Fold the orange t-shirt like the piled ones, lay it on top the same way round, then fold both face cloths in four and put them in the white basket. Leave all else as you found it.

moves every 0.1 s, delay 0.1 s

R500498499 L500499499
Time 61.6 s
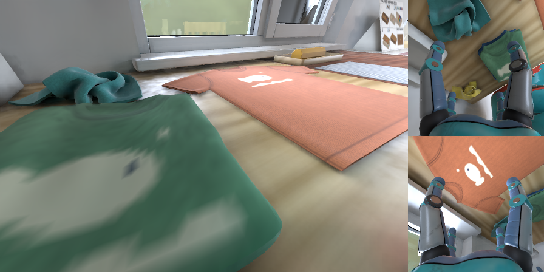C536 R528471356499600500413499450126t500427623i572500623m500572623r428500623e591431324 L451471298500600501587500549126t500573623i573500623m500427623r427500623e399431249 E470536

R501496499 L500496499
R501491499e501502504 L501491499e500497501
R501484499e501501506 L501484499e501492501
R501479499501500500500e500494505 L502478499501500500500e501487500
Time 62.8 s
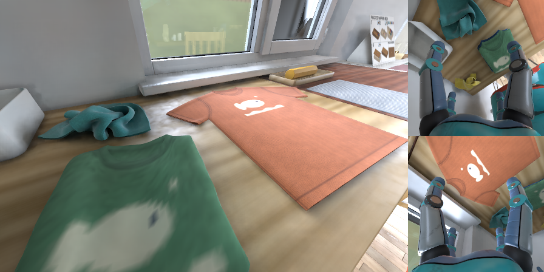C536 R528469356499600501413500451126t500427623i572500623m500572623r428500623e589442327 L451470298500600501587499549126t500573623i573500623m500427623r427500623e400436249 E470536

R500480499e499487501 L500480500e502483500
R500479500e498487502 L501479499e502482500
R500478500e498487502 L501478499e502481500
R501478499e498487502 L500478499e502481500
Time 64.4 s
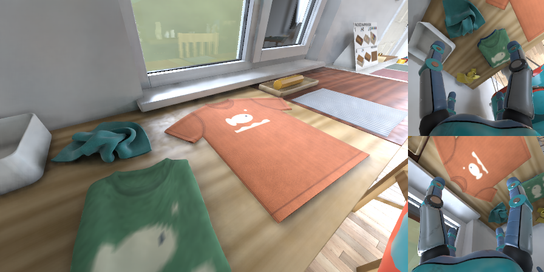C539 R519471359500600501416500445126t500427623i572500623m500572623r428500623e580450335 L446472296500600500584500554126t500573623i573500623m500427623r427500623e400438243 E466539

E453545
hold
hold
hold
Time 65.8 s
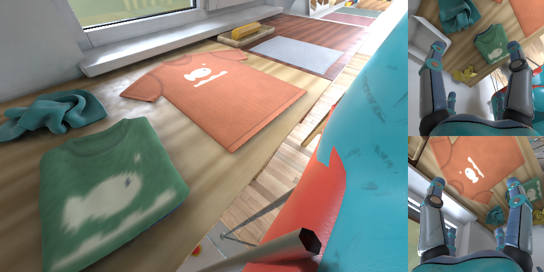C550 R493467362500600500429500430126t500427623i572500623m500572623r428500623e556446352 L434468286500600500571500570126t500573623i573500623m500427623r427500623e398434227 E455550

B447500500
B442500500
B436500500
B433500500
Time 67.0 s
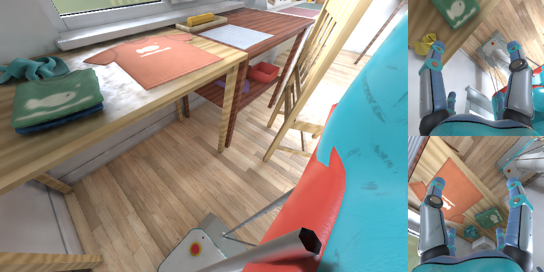C550 R493467362499600501429500430126t500427623i572500623m500572623r428500623e555446353 L434468286500600501571500570126t500573623i573500623m500427623r427500623e397434228 E455550

B465500500
B474500500
B484500500
R499500502499500500500 B493500500
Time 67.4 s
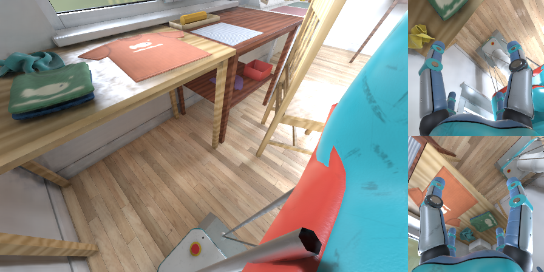C550 R493467362499600501429500430126t500427623i572500623m500572623r428500623e557446352 L434468286500600501571500570126t500573623i573500623m500427623r427500623e398434226 E455550

hold
R500499500
hold
hold
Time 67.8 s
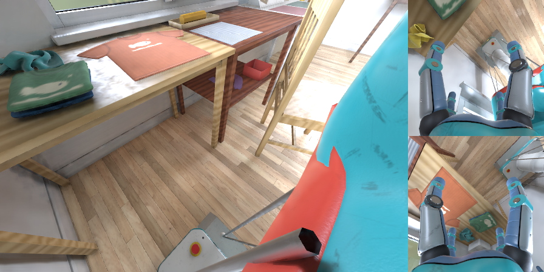C550 R493467362499600500429499430126t500427623i572500623m500572623r428500623e558446351 L434468286500600500571500570126t500573623i573500623m500427623r427500623e400434225 E455550

hold
hold
E500491
E500468
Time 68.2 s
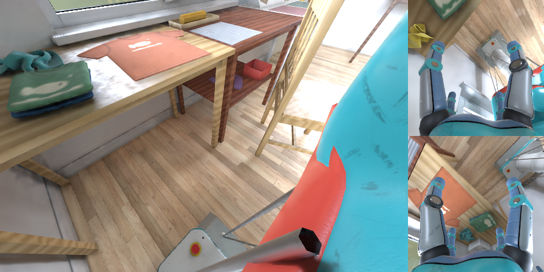C550 R493467362499600500429499430126t500427623i572500623m500572623r428500623e558446351 L434468286500600500571500570126t500573623i573500623m500427623r427500623e400434225 E455550

E500437
E500412
E500406
E500421
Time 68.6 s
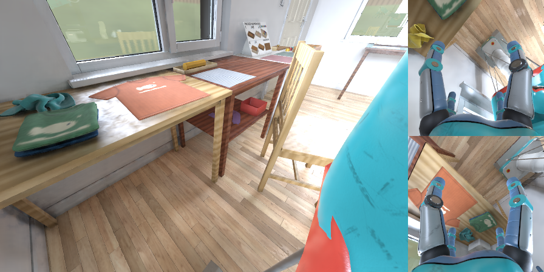C535 R494473360499600500429499430126t500427623i572500623m500572623r428500623e558452349 L434473284500600500572500570126t500573623i573500623m500427623r427500623e399439223 E455535

hold
hold
hold
hold
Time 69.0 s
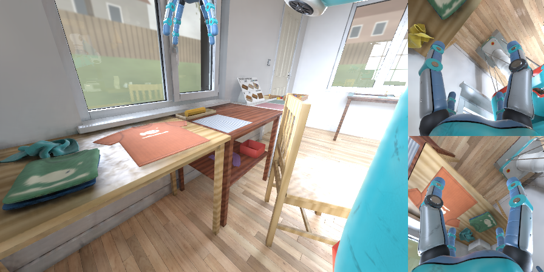C522 R494477359499600500429499430126t500427623i572500623m500572623r428500623e558456348 L434478283500600500572500570126t500573623i573500623m500427623r427500623e399444222 E455522

hold
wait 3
B500500496
B502500490
B504500481
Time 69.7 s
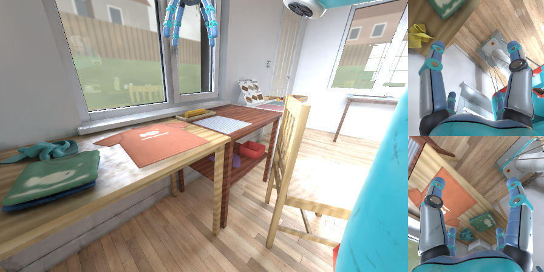C522 R494477359499600500429499430126t500427623i572500623m500572623r428500623e558456347 L434478283500600500572500570126t500573623i573500623m500427623r427500623e399444222 E455522

B506499474
B508498469
R502499500 L501499500 B509497465
B511496460
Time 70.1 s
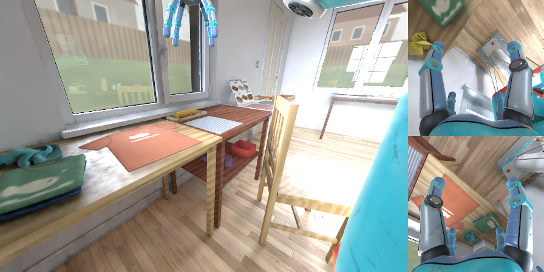C522 R494477359499600500429499430126t500427623i572500623m500572623r428500623e558457348 L434478283500600501572500570126t500573623i573500623m500427623r427500623e399444222 E455522

B512494456
B514492454
B515490453
L500499501 B516488453
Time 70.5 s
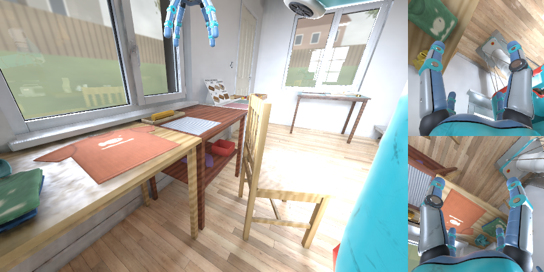C522 R494477359499600500429499430126t500427623i572500623m500572623r428500623e558457348 L434478283500600501572500570126t500573623i573500623m500427623r427500623e399444222 E455522

B517486450
B519484451
B521482449
R500499500 B523479445
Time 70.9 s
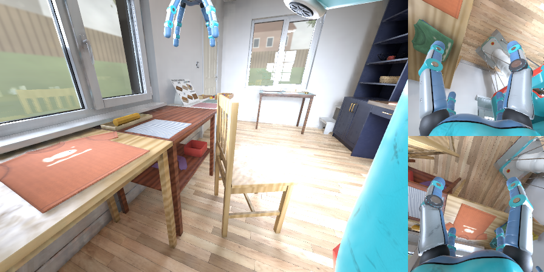C522 R494477359499600500429499430126t500427623i572500623m500572623r428500623e558457348 L434478283500600500572500570126t500573623i573500623m500427623r427500623e399444222 E455522

R501499501 B524477442
L501499501 B525475440
B525473438
B525470437
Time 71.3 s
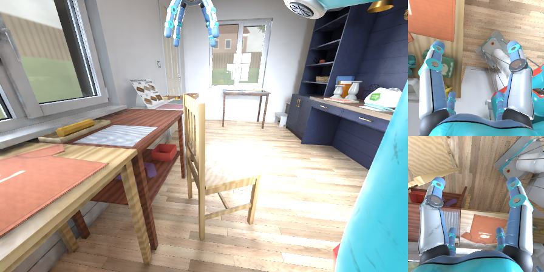C522 R494477359499600500429499430126t500427623i572500623m500572623r428500623e558457348 L434478283500600500572500570126t500573623i573500623m500427623r427500623e399444223 E455522

B525468437
B525465439
B525463439
L501499500 B525461439
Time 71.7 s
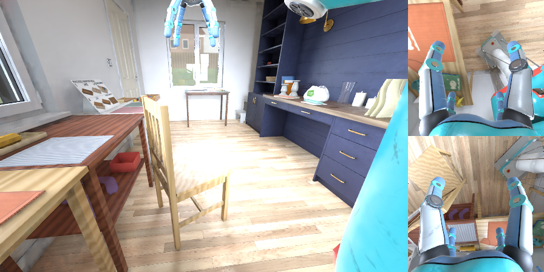C522 R494477359499600500429499430126t500427623i572500623m500572623r428500623e558457348 L434478283500600500572500570126t500573623i573500623m500427623r427500623e400444223 E455522

B523458441
R501499500 B522455445
B521453448
B520450452
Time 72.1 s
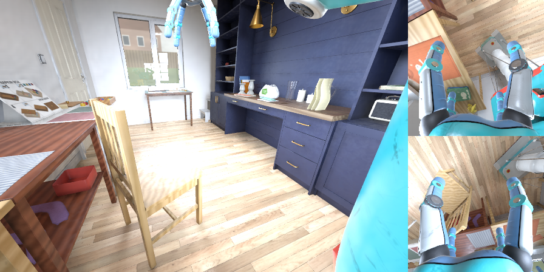C522 R494477359499600500429499430126t500427623i572500623m500572623r428500623e558457348 L435478283500600500572500570126t500573623i573500623m500427623r427500623e400444223 E455522

B518448454
B517446458
B515444463
B514442468
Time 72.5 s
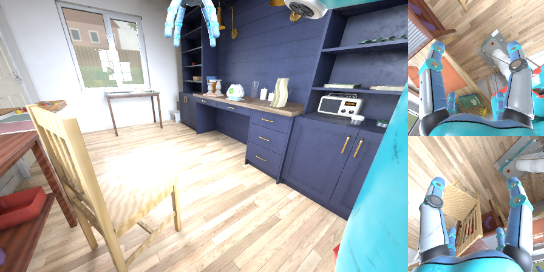C522 R494477359499600500429499430126t500427623i572500623m500572623r428500623e558457348 L435478283500600500572500570126t500573623i573500623m500427623r427500623e400444223 E455522

B512440473
B510438478
R500499500 B508436485
B506435491
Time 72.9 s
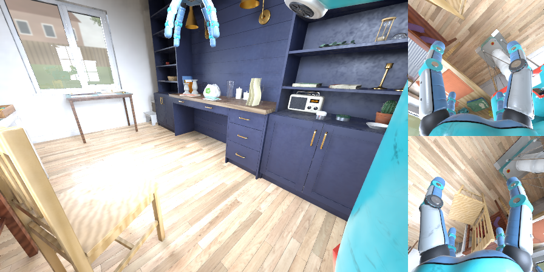C522 R494477359499600500429499430126t500427623i572500623m500572623r428500623e559457347 L435478283500600500572500570126t500573623i573500623m500427623r427500623e400444222 E455522

R500498499 B503433497
B501432503
B500431510
L500498498 B500431513
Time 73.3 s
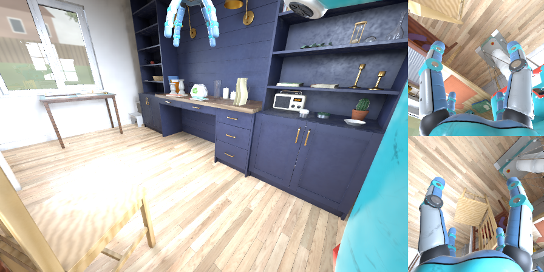C522 R494477359499600500429499430126t500427623i572500623m500572623r428500623e558456347 L435478283500600500572500570126t500573623i573500623m500427623r427500623e400444222 E455522

B504431505
B515432492
B526432508
B522433518
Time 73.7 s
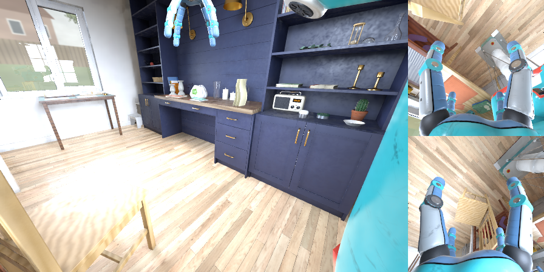C522 R494477359499600500429499430126t500427623i572500623m500572623r428500623e557457348 L435478283500600501572500570126t500573623i573500623m500427623r427500623e398444223 E455522

B511433521
R506495494 B505433528
B503434522
B503438497
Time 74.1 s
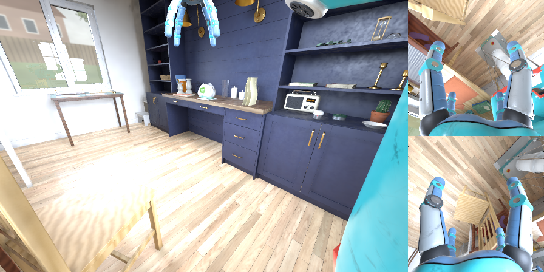C522 R494477359499600500429499430126t500427623i572500623m500572623r428500623e558456347 L435478283500600500572500570126t500573623i573500623m500427623r427500623e399444222 E455522

B507438514
L500500502 B510438545
B510439562
R500496496 B510440569
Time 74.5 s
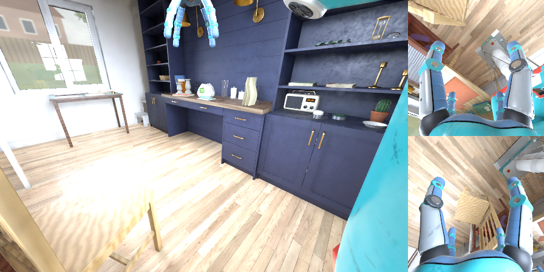C522 R494478359499600499429499430126t500427623i572500623m500572623r428500623e558456347 L435478283500600500572500570126t500573623i573500623m500427623r427500623e400444222 E455522

L502499500 B511442574
R498500501 B512444581
B512446589
L500498499 B512449591
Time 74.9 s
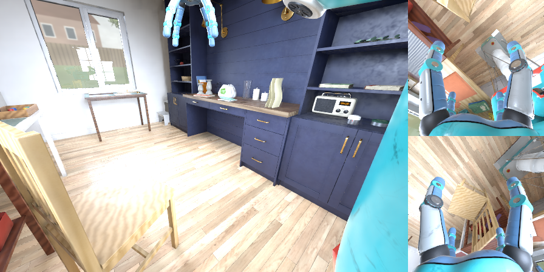C522 R493477359499600500429499430126t500427623i572500623m500572623r428500623e558456347 L434478283500600500572500570126t500573623i573500623m500427623r427500623e399444222 E455522

B512452594
B513455600
R498499499 B513458604
L500499499 B513461605
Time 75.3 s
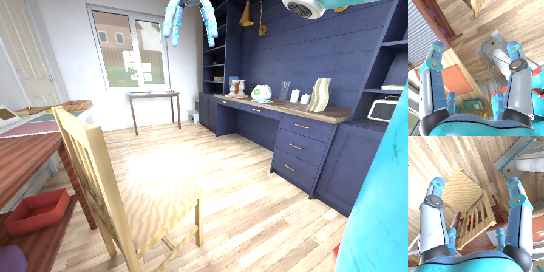C522 R493477359499600500429499430126t500427623i572500623m500572623r428500623e557457348 L434478283500600500572500570126t500573623i573500623m500427623r427500623e399444222 E455522

B514465607
L500499499500499500500 B515469609
R499499499500499500500 B516472611
B517476612
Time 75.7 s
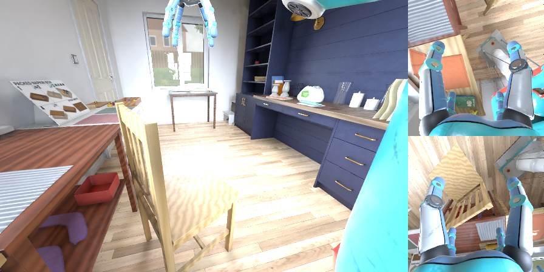C522 R493477359499600500429499430126t500427623i572500623m500572623r428500623e557457348 L434478282500600500571500570126t500573623i573500623m500427623r427500623e399444222 E455522

B519480612
B519484612
L499499499 B519487612
R500499499 B519490609
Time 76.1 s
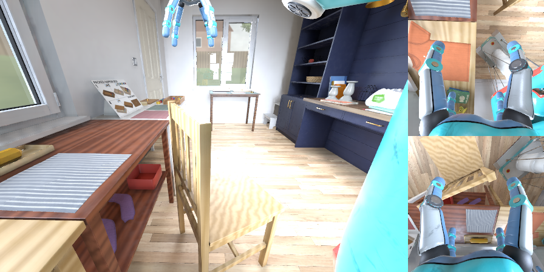C522 R493477359499600500429499429126t500427623i572500623m500572623r428500623e557457348 L434478282500600500571500570126t500573623i573500623m500427623r427500623e399444222 E455522

B520494603
B521498599
B521501593
B521504585
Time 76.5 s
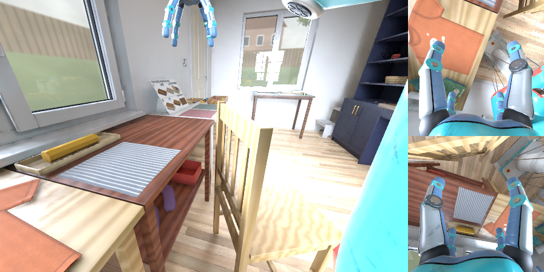C522 R493477359499600500429499429126t500427623i572500623m500572623r428500623e557457348 L434478282500600500571500570126t500573623i573500623m500427623r427500623e399444222 E455522

B521507574
B519509562
L500499500500501500500 B518512550
R502498499500501500500 L502498500 B516514540
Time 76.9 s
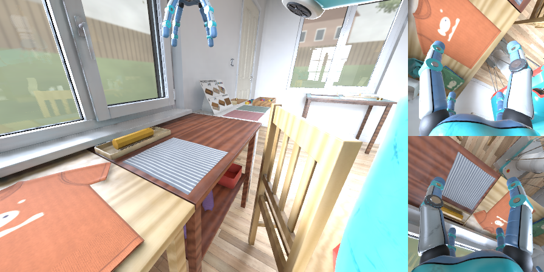C522 R493477359499600500429499429126t500427623i572500623m500572623r428500623e557457348 L434478282500600500571500570126t500573623i573500623m500427623r427500623e399444222 E455522

B514516529
R502499499 L501499500 B512518521
B509520515
B506521509
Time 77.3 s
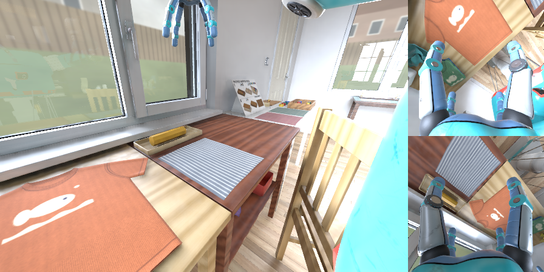C522 R493477359500600500429499430126t500427623i572500623m500572623r428500623e557457348 L434478282500600501572499570126t500573623i573500623m500427623r427500623e399444222 E455522

B504522508
B503523506
B502523505
B500524501
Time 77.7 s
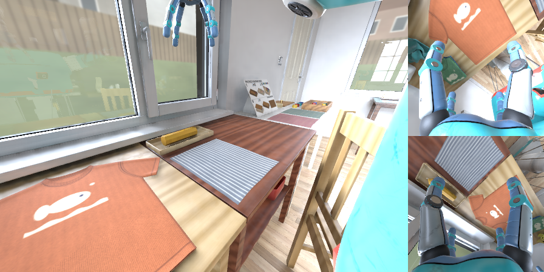C522 R494477358499600500429499430126t500427623i572500623m500572623r428500623e558456347 L434478282500600500572500570126t500573623i573500623m500427623r427500623e399444222 E455522

hold
R502498499 L502498499
hold
hold
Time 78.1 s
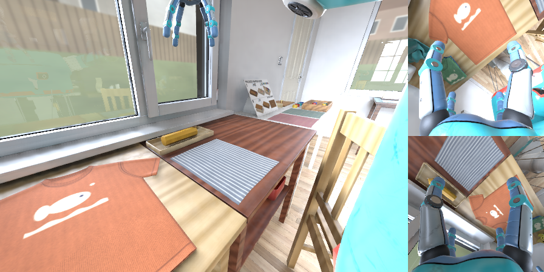C522 R494477358499600500429499430126t500427623i572500623m500572623r428500623e558457348 L434478282500600500572500570126t500573623i573500623m500427623r427500623e399444222 E455522

hold
hold
hold
hold
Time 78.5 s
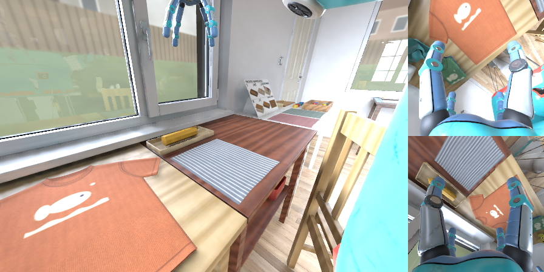C522 R494477359499600500429499430126t500427623i572500623m500572623r428500623e558456347 L434478282500600500572500570126t500573623i573500623m500427623r427500623e399444222 E455522

hold
B500500500 E501500
E514508
E542525
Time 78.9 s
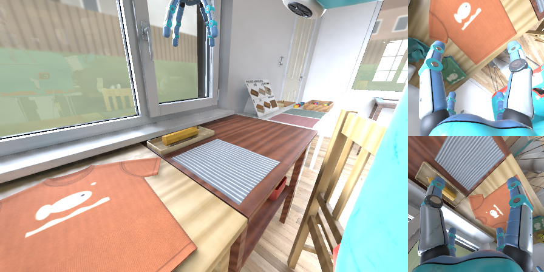C522 R494477359499600500429499430126t500427623i572500623m500572623r428500623e558456348 L434478283500600500572500570126t500573623i573500623m500427623r427500623e399444222 E455522

E575547
E602563
E612570
E602564
